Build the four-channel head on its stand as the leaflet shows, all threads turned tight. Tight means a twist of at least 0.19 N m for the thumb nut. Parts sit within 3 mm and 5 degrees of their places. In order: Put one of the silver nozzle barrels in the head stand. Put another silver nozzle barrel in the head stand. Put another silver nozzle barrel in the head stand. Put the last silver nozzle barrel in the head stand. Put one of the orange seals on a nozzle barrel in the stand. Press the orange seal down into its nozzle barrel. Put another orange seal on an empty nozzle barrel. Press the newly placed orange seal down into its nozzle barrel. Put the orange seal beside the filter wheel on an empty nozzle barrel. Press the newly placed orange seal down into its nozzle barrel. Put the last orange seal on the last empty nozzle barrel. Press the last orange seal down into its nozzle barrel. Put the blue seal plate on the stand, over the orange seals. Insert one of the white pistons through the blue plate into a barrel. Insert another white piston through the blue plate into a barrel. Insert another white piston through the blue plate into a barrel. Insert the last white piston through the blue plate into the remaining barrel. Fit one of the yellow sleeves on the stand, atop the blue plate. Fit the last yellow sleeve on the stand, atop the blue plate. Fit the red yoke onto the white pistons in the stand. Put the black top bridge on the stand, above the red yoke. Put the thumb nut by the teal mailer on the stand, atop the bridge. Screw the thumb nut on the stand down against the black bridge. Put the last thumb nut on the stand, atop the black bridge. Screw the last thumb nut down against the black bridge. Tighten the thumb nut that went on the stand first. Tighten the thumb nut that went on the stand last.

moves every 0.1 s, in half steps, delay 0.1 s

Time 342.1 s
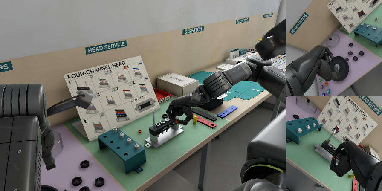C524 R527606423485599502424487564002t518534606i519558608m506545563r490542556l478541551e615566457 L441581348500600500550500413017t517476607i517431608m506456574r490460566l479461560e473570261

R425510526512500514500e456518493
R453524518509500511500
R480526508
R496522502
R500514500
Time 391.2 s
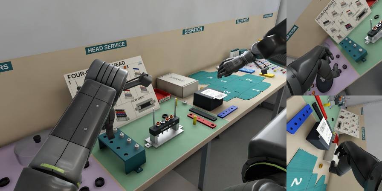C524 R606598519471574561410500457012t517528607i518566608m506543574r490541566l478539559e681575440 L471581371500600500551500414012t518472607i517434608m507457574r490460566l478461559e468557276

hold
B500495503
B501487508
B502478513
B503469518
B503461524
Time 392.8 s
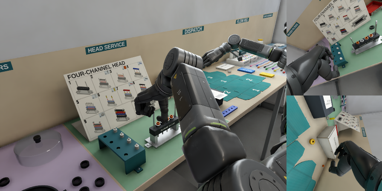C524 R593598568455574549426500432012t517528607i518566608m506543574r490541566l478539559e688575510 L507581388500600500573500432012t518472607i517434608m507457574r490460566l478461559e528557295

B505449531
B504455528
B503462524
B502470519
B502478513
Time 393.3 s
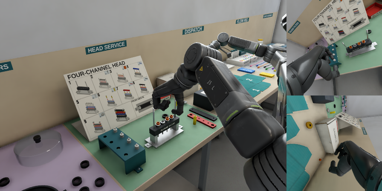C524 R585599585450574544434500425012t517528607i518566608m506543574r490541566l478539559e685575539 L518581397500600500580500440012t518472607i517434608m507457574r490460566l478461559e551557306

B501488507
hold
hold
hold
hold
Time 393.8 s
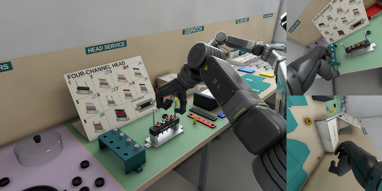C524 R583598587449574543436500424012t517528607i518566608m506543574r490541566l478539559e684575546 L520581398500600500581500442012t518472607i517434608m507457574r490460566l478461559e556557310

hold
hold
hold
hold
R488506503
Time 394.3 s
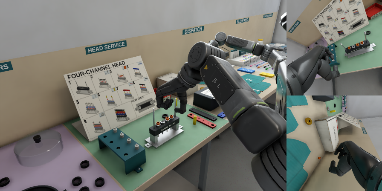C524 R584599587449574543435500424012t517528607i518566608m506543574r490541566l478539559e684575546 L520581398500600500581500441012t518472607i517434608m507457574r490460566l478461559e556557310

R472520512
R451538522
R435550527
R426562532500502500500
R428566531
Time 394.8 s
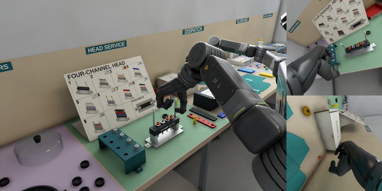C524 R573607592449574543436500424012t517528607i518566608m506543574r490541566l478539559e675577548 L520581398500600500581500442012t518472607i517434608m507457574r490460566l478461559e556557310

R439568527
R453566519
R474554511
R490540503
R500520500
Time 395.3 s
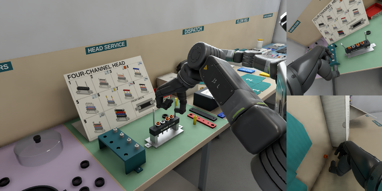C524 R561623598449575543435500424012t517528607i518566608m506543574r490541566l478539559e658583549 L520581398500600500581500442012t518472607i517434608m507457574r490460566l478461559e556557310

hold
hold
hold
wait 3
R503508498e503496501
R502518496
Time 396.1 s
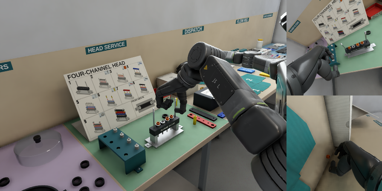C524 R561625598449574544435500424012t517528607i518566608m506543574r490541566l478539559e658584548 L520581398500600500581500442012t518472607i517434608m507457574r490460566l478461559e556557310

R503526498
R502522499
R502514499
hold
hold
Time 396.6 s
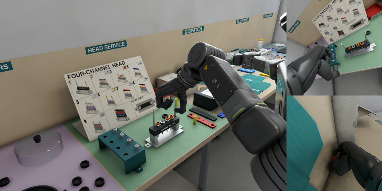C524 R561631598449574544435500424012t517528607i518566608m506543574r490541566l478539559e658585548 L520581398500600500581500441012t518472607i517434608m507457574r490460566l478461559e556557310

hold
Rt500504500i500495500
hold
Ri500495500
Rt500503500i501495500
Ri501495500
Rt500502500i501495500
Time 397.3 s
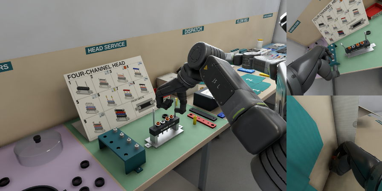C524 R561631598449574544435500424005t518532607i518560608m506543574r490541566l478539559e658585548 L520581398500600500581500441012t518472607i517434608m507457574r490460566l478461559e556557310

Rt500499499i500499499
Rt500502498i500498498m500500498r500500499l501501499
Rt501504497i501497497m500500497r500500497l501500497
Rm500500497
Rt501504499i501495499m500500497r500500497l501500497
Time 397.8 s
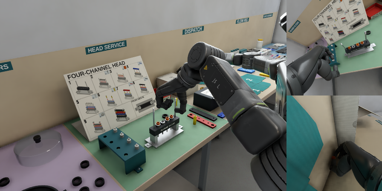C524 R561631598449574544435500424002t518533606i519558607m506543572r490541565l479539558e658585548 L520581398500600500581500442012t518472607i517434608m507457574r490460566l478461559e556557310

Rt500503499i500495498m500500497r500500497l501501498
Rm500500497l501501498
Rm500500497r500500497l500500498
hold
R502496496m500500497r500501497l500500498
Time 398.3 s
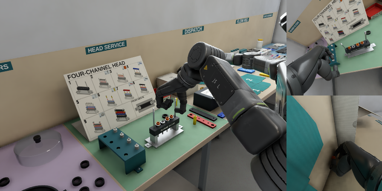C524 R561631598449574544435500424001t518534606i518557608m507543568r490540560l479540554e658585548 L520581398500600500581500441012t518472607i517434608m507457574r490460566l478461559e556557310

R506494490
R513494483
R520496474m500501498r499501498l500501499
R524496470
R523498465
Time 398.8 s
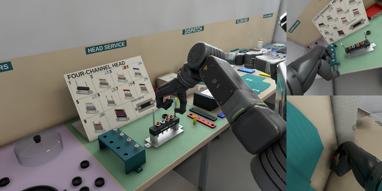C524 R563630595449574544435500424002t518534606i518557608m507544565r490541557l479540552e662585549 L520581398500600500581500441012t518472607i517434608m507457574r490460566l478461559e556557310

R523498468
R518500471m500501499r500501499l500501499
R515498477
R510498485
hold
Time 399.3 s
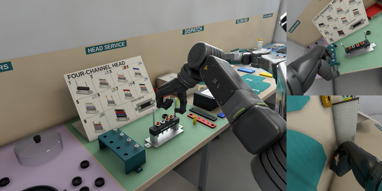C524 R568631588449574544435500424002t518534606i518557608m507545563r490543556l478542551e671583548 L520581398500600500581500442012t518472607i517434608m507457574r490460566l478461559e556557310

R502498499
hold
hold
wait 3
R500496500
hold
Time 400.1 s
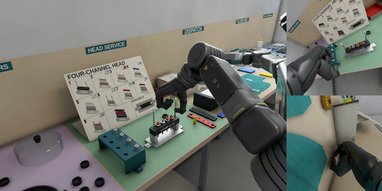C524 R568631587449574544435500424002t518534606i518557608m507545563r490543556l478542551e672583548 L520581398500600500581500441012t518472607i517434608m507457574r490460566l478461559e556557310

R502496499
hold
R502498499
Rt500501500i501497499
Rt500501500i500499500
Rt500499500i500501500
Rt500498500i500502499
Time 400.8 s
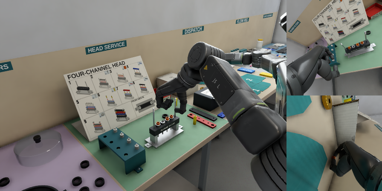C524 R568631588449574544435500424003t518534606i519558608m507545563r490543556l478542551e672583548 L520581398500600500581500441012t518472607i517434608m507457574r490460566l478461559e556557310

Rt500497501i500502499
Rt500496501i499503500
Rt500495501i499506500m500499504r500500503l500499503
Rt499498499m500498507r500499504
Rm500498507r500498507l501498506
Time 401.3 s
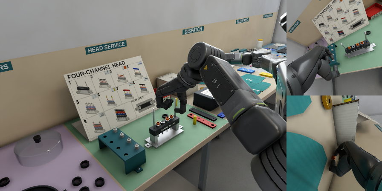C524 R568631588449574544435500424010t518529607i518562608m507545563r490543556l478541551e672583548 L520581398500600500581500441012t518472607i517434608m507457574r490460566l478461559e556557310

Rm500500507l501499503
Rr500501504l500500502
Rm500500503r500500502l500500502
R502486499m500500502r500500502
R502466499r500499502
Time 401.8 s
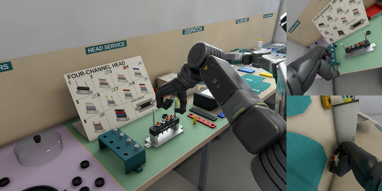C524 R568631588449574544435500424011t517528606i517566608m507544573r490542564l478540556e672583548 L520581398500600500581500441012t518472607i517434608m507457574r490460566l478461559e556557310

R501446497495510499500l500500502
R499434498482530497500
R498432497471546494500l501500501
R496430498465558493500e498472501
R496432498463562492500e496468500
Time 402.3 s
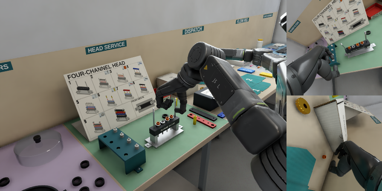C524 R568619588458580543423494436011t517528606i517566608m507544574r490541566l478540559e673580548 L520581398500600500581500442012t518472607i517434608m507457574r490460566l478461559e556557310

R499432498461564493500
R503458498461564493500
R506496499461564493500
R506532499460564491500
R504548500458564492500
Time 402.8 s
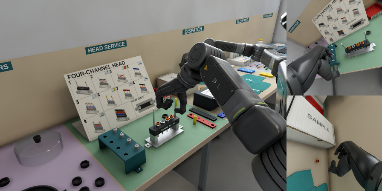C524 R570609587485594530401488488011t517528606i517566608m507544574r490541566l479540559e671574548 L520581398500600500581500441012t518472607i517434608m507457574r490460566l478461559e556557310

R503552501461564493500
R501552502464560494500
R501548502474546495500
R500544500485526498500
R500530500495510499500
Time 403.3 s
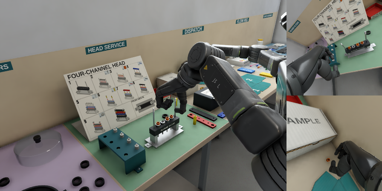C524 R571622587499600503408498540011t517528606i517566608m507544574r490541566l479540559e666576549 L520581398500600500581500441012t518472607i517434608m507457574r490460566l478461559e556557310

R502514499
hold
hold
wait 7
R501510497
R501522497
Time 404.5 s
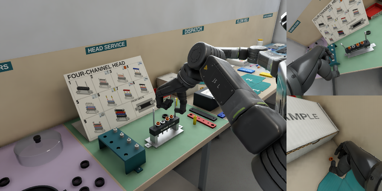C524 R571626587500600500410500544011t517528606i517566608m507544574r490541566l479540559e665577549 L520581398500600500581500441012t518472607i517434608m507457574r490460566l478461559e556557310

R501528497e500500500
R499524498
R499514498
hold
hold
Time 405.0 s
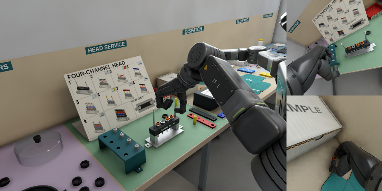C524 R570632587500600500410500543011t517528606i517566608m507544574r490541566l479540559e665578549 L520581398500600500581500441012t518472607i517434608m507457574r490460566l478461559e556557310

hold
Rt501505500i501495500
hold
Rt500504500i500495500
Rt500502500i500495500
Ri501495500
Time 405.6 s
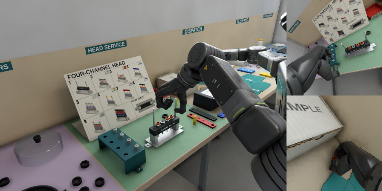C524 R570632587500600500410500544005t518533606i518561608m507544574r490541566l479540559e665578549 L520581398500600500581500441012t518472607i517434608m507457574r490460566l478461559e556557310

Ri500497500
Rt500500499i500499499
Rt500503498i500497498m500500497r500500497l500500498
hold
Rt501505498i501495498m500500497r500500497l501500497
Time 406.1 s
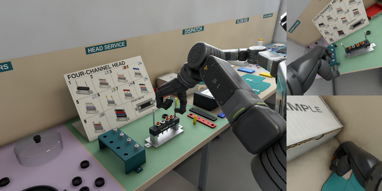C524 R570632587500600500410500544003t517533606i518558608m507544574r490541565l479540559e665578549 L520581398500600500581500441012t518472607i517434608m507457574r490460566l478461559e556557310

Rm500500497r500500497
Rm500500497l501500498
Rm500500497r500500497l500500498
R502494499m500500497l500500498
R502476499m500500497r500501497l500500498
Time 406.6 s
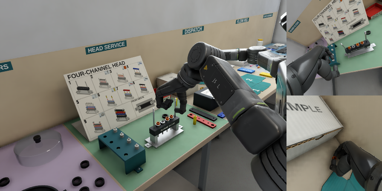C524 R570632587500600500410500544002t518534606i519558608m507544568r490540561l479540555e665578549 L520581398500600500581500441012t518472607i517434608m507457574r490460566l478461559e556557310

R501454495
R497426483501498502500m500500497r500501497l500501498
R493410465502498503500
R486410441501498506500
R479422417501496506500m500501499r499501499l500501499
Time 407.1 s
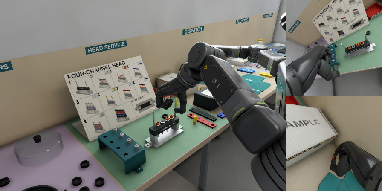C524 R569620584499600501410499543002t518534606i519558608m507544564r490541557l479541552e666575549 L520581398500600500581500441012t518472607i517434608m507457574r490460566l478461559e556557310

R474438401503496505500
R471448396503496505500e493480500
R471454392501496506500
R471456392501494506500
R471460389501494506500
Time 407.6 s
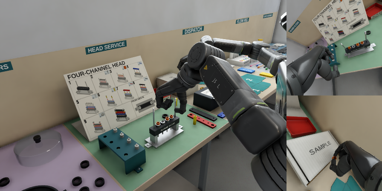C524 R563605561493600503409493540002t518534606i519558608m507545563r490542556l478542551e666571549 L520581398500600500581500442012t518472607i517434608m507457574r490460566l478461559e556557310

R470462390501494506500
R470464390501496506500
R471464389501496506500e451478496
R471464389501496506500e445472493
R471466389501494506500e437468488
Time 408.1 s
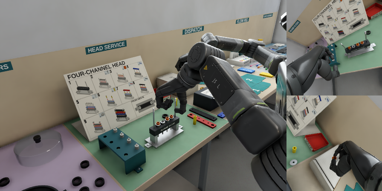C524 R555596534488599504408487536002t518534606i519558608m507545563r490542556l478542551e657567548 L520581398500600500581500441012t518472607i517434608m507457574r490460566l478461559e556557310

R470468390501494506500
R471466389502496508500
R471468389502496508500
R471466389501494506500
R471468392503494505500e417464463
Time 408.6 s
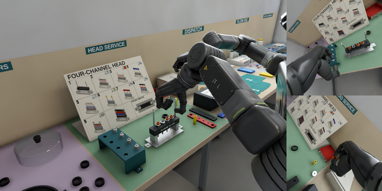C524 R547588507482598506407481532002t518534606i519558608m507545563r490542556l478542551e640560545 L520581398500600500581500442012t518472607i517434608m507457574r490460566l478461559e556557310

R472468391502496508500e418460456
R473470393502496508500e420460448
R476470400501496506500e427466448
R478476420500496504500e443472455
R486482445500498504500
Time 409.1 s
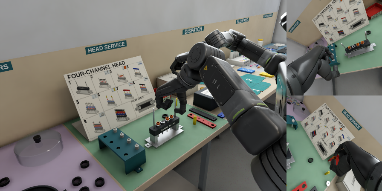C524 R539581480477597507407476528002t518534606i519558608m507545563r490542556l478542551e620551534 L520581398500600500581500442012t518472607i517434608m507457574r490460566l478461559e556557310

R495492473
hold
hold
hold
R503498501
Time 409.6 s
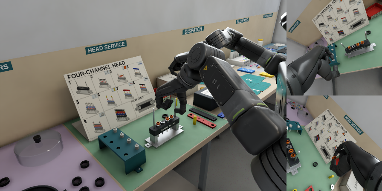C524 R537579472475597507407474527002t518534606i519558608m507545563r490542556l478542551e615549529 L520581398500600500581500441012t518472607i517434608m507457574r490460566l478461559e556557310

hold
hold
R504498502
hold
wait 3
B500504497
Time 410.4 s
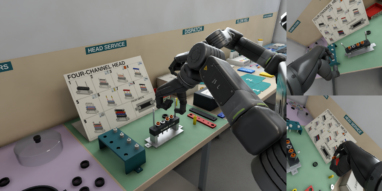C524 R537579473475597507407474527002t518534606i519558608m507545563r490542556l478542551e615549529 L520581398500600500581500442012t518472607i517434608m507457574r490460566l478461559e556557310

B500512493
R502498499 B499521487
B499529483
B499537478
B499544474
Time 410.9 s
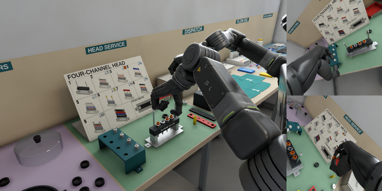C524 R536579469475597508409474531002t518534606i519558608m507545563r490542556l478542551e616549523 L516581395500600500579500438012t518472607i517434608m507457574r490460566l478461559e549557306

R498498497502500499500 B499549470
B499554467
R502498499 B499558465
B499561463
B499563462
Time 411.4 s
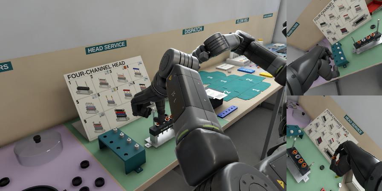C524 R530579456477597511413474542002t518534606i519558608m507545563r490542556l478542551e616549501 L501581385500600500571500429012t518472607i517434608m507457574r490460566l478461559e526557293

B499565461
B499562463
B499561463
B499558465
B499554467
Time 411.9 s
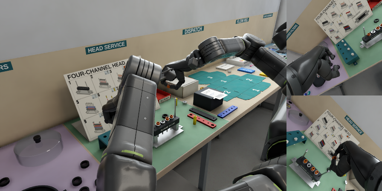C524 R522579442479597515420474554002t518534606i519558608m507545563r490542556l478542551e614549475 L483581376500600500560500420012t518472607i517434608m507457574r490460566l478461559e495557282

B499549470
Rt500503499i501494497r500501499 B499543473
B499536478
B499529483
B500521488
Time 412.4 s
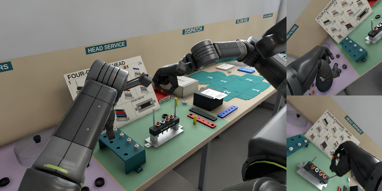C524 R515579433480597517425474561002t518534606i518557608m507545563r490543556l478542551e610549455 L470581371501600500551500414012t518472607i517434608m507457574r490460566l478461559e470557277

B500512492
hold
hold
hold
hold
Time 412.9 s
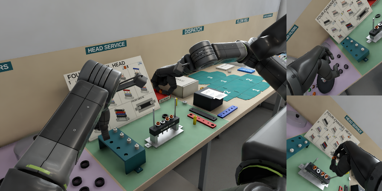C524 R515579432481597517427474563003t518534606i518557608m507545563r490543556l478542551e609549451 L468581371500600500550500413012t518472607i517434608m507457574r490460566l478461559e464556276

hold
hold
hold
hold
R504516501
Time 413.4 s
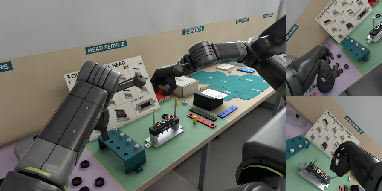C524 R514579432481597517427474563003t518534606i518557608m507545563r490543556l478542551e608549451 L468581371501600500550500413012t518472607i517434608m507457574r490460566l478461559e465557276

R504538501
R506568502
R508588503
R509602504499498502500e505550513
R509600504
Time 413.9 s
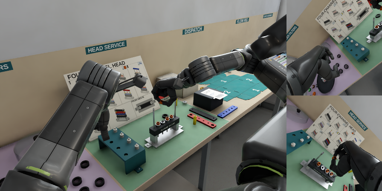C524 R515593432481597517427474563003t518534606i518557608m507545563r490543556l478542551e609555453 L468581371500600500550500413012t518472607i517434608m507457574r490460566l478461559e465557276

R508580503
R504556501
R503532500
R503518500
R503510500
